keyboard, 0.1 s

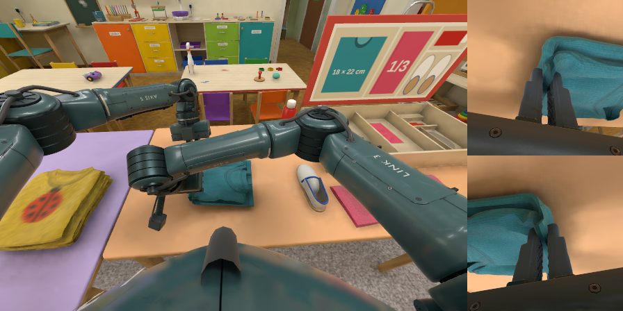R -119 400 266, 9 91 41, -99 11 -3, 8. L -119 398 378, 11 91 -40, 99 -11 3, 7. Base. Head -3 45. Camera 445, 0 71 71, 100 0 0

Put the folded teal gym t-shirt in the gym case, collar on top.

R> d3 r5 w1 l1 x1 L> d3 r5 l1 x1
